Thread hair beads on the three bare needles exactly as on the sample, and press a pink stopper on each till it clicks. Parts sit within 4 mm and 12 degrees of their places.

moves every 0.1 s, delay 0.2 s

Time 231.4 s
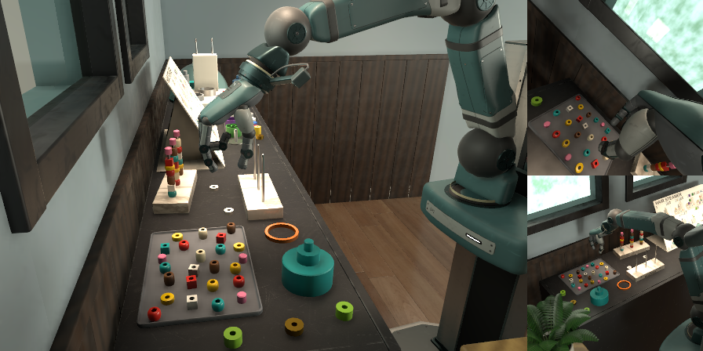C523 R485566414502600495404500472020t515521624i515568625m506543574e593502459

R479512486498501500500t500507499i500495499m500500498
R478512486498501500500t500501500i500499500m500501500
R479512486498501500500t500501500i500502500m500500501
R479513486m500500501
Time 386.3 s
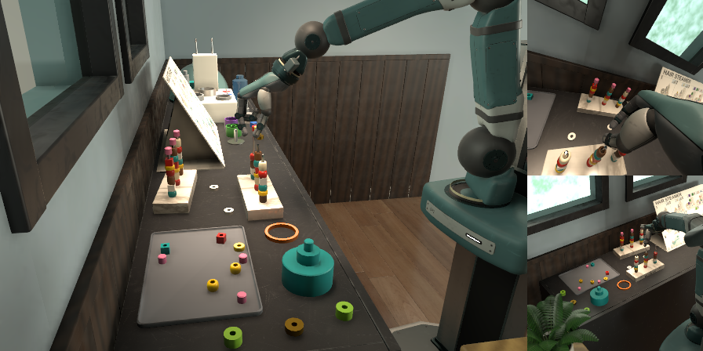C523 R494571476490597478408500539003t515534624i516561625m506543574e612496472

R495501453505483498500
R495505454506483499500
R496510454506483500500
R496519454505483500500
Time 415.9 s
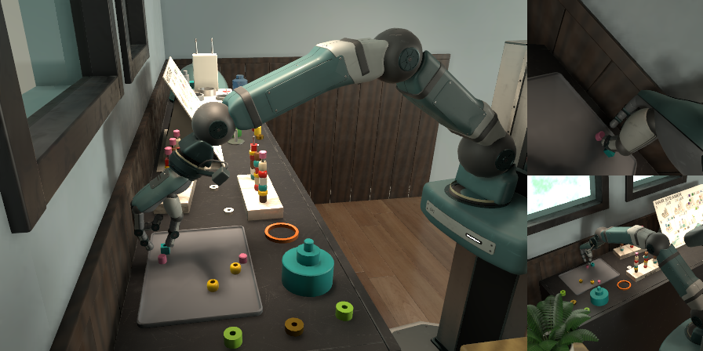C523 R454603413500600500405500470010t515529624i515564626m506543574e562526451

R500511499
R500510499
R501509500
R500508500
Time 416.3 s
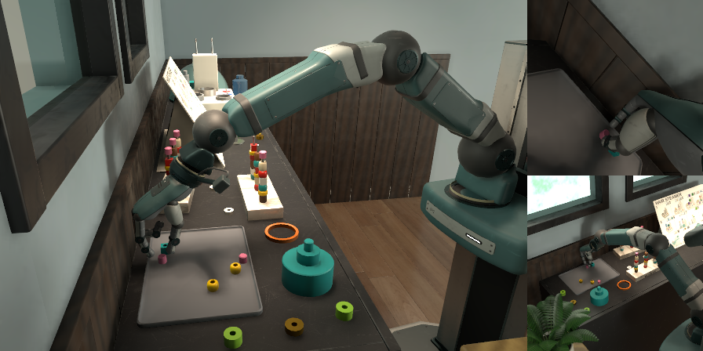C523 R454607413500600500405500470010t515529624i515564626m506543574e561527450

hold
R500501500
Rt500505500i501494500
hold
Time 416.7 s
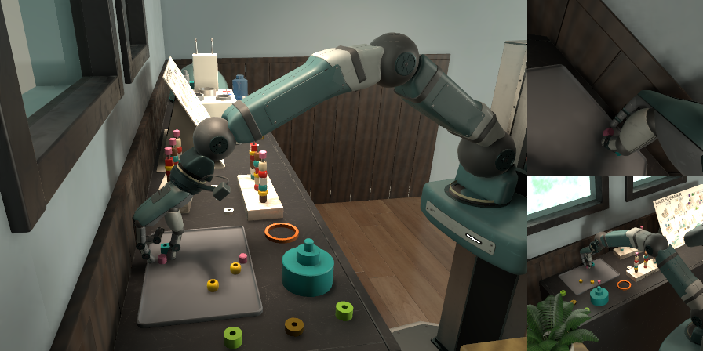C523 R454610413500600500405500470010t515529624i515564626m506543574e560528450

Rt500505500i501494500
Rt500501499i500498499
Rt500505498i500494498m500500499
Rt501509497i501490496m500500497
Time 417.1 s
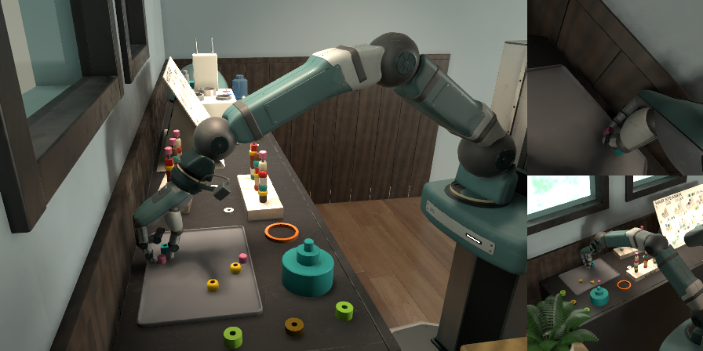C523 R455610413500600500405500470004t515533625i516560626m506544574e560528450

R500499500t501511497i502489497
R500491500m500500497
R501481502i502491497m500500497
R507475511500502500500m500500497
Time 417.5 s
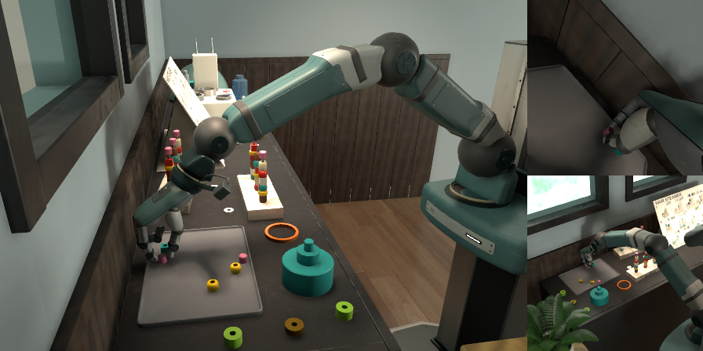C523 R455609413500600500405500470003t515533624i516558625m506544572e560528450

R514473521500503500500m500500497
R519473529500504500500
R522474534500504500500m500500497
R524475536500505500500
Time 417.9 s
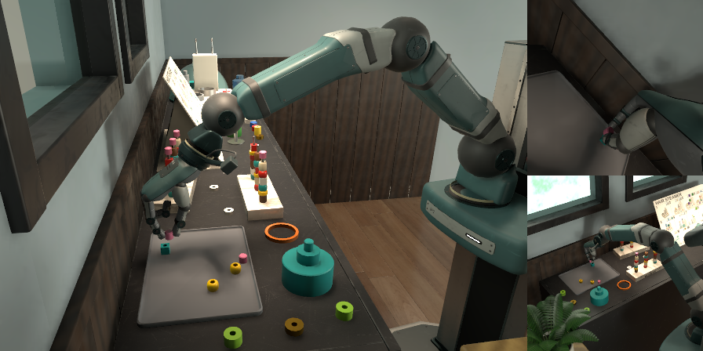C523 R459599419500600500404500473003t515533624i517558625m506544568e565521453

R524475537500505499500m500500497
R524475537500505499500
R523475537500505499500
R523475538500506499500m500501498
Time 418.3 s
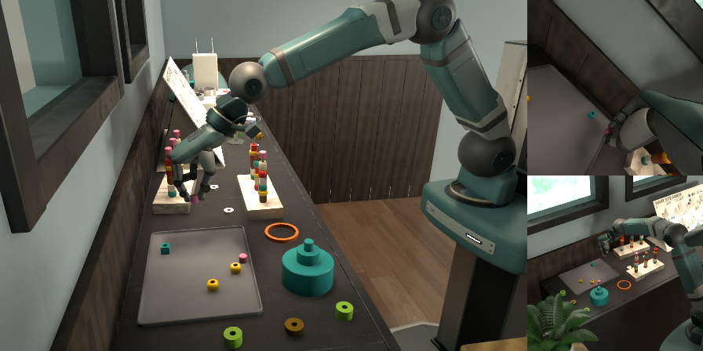C523 R469587434499600500402499480003t515534624i517558625m507544565e578510460

R524476538500506499500
R525478539500506499500
R525480540500507500500
R525484542500508500500
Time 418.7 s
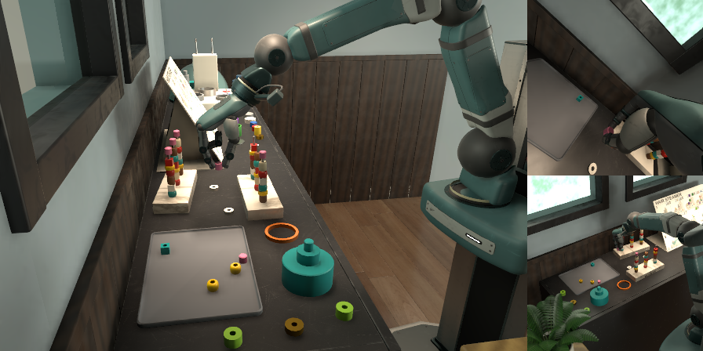C523 R480577450500600499401500489003t515534624i517558625m507545563e591502466

R525488542500508499500
R525494541501508499500
R523499538501508499500
R518504529500506499500
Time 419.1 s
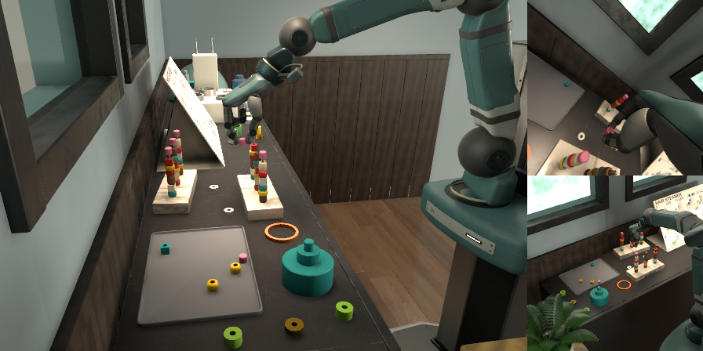C523 R491571467500600499400500501003t515534624i517558625m507545563e605497470

R511508519500504500500
R504506510
hold
R500501502
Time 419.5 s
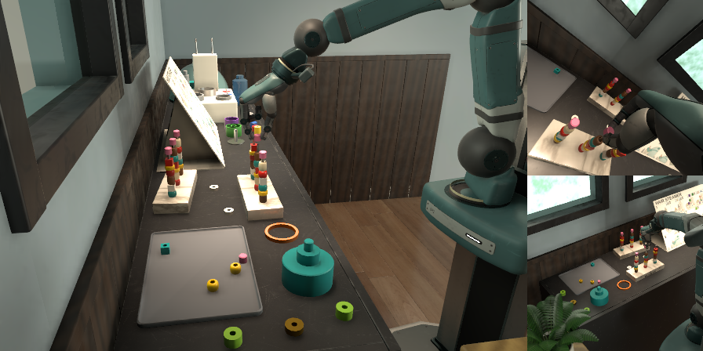C523 R498573478499600499400499510003t515534624i517558625m507545563e612496472

hold
hold
Rt502510497
R500501500
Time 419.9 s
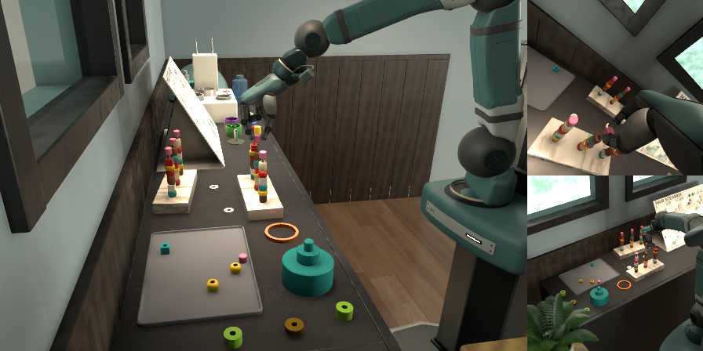C523 R498573479500600500400500510003t515534624i517558625m507545563e612496472

R500503500
R500505500
R500506501500500499500
R500507501
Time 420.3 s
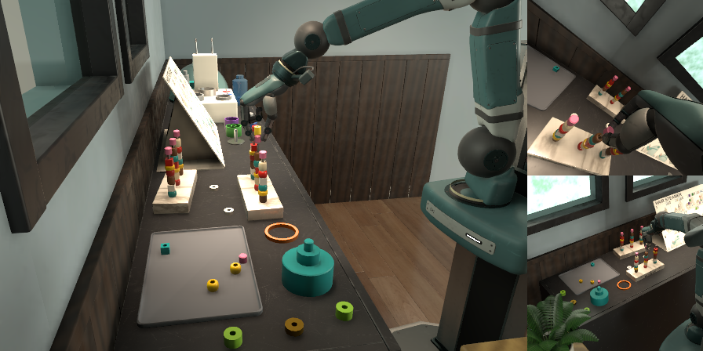C523 R498574479500600500400500510003t516534624i517558625m507545563e611496472

R499507500
R500505500t500505499i500495499
R500503500t500501500i500501500
Rt500498500i500502500
